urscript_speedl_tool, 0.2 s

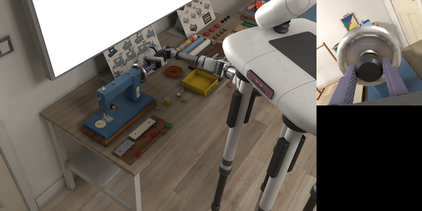R -77 1063 1491, -60 0 -80, -77 26 58, 39. Base. Camera 1266, 0 66 75, 100 0 0

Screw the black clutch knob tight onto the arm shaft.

speedl(in_tool([0.000, 0.001, 0.024, 0.02, -0.01, 0.00]), a=5)
rq_move(175)
set_base([0.000, 0.000, 0.00])
